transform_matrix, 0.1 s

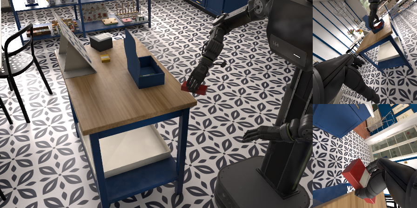R 401 -209 916, 24 -24 -94, 70 71 0, 45, tips 12 9 104, 17 67 105, 3 67 105, -10 67 102, -23 64 91. L 370 212 915, 15 -18 -97, -56 79 -23, 81, tips 13 10 103, 18 -89 104, 3 -89 105, -11 -90 102, -24 -88 86. Base. Camera 1011 771 1651, -32 -75 -59, -92 39 0
right matrix: -0.670 0.702 0.241 0.401 0.659 0.712 -0.243 -0.209 -0.342 -0.004 -0.940 0.916; gripper: 0.045; thumb: 0.012 0.009 0.104; index: 0.017 0.067 0.105; middle: 0.003 0.067 0.105; ring: -0.010 0.067 0.102; little: -0.023 0.064 0.091
left matrix: -0.815 -0.562 0.146 0.370 -0.580 0.795 -0.179 0.212 -0.015 -0.230 -0.973 0.915; gripper: 0.081; thumb: 0.013 0.010 0.103; index: 0.018 -0.089 0.104; middle: 0.003 -0.089 0.105; ring: -0.011 -0.090 0.102; little: -0.024 -0.088 0.086
base: 0.000 0.000 0.000

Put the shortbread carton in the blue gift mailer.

right matrix: -0.669 0.702 0.244 0.398 0.660 0.712 -0.240 -0.212 -0.342 0.000 -0.940 0.917; gripper: 0.030; thumb: 0.012 0.028 0.102; index: 0.017 0.058 0.104; middle: 0.004 0.063 0.104; ring: -0.010 0.064 0.102; little: -0.023 0.063 0.091
left matrix: -0.814 -0.561 0.148 0.367 -0.580 0.795 -0.176 0.210 -0.019 -0.230 -0.973 0.917
base: 0.000 -0.028 0.000
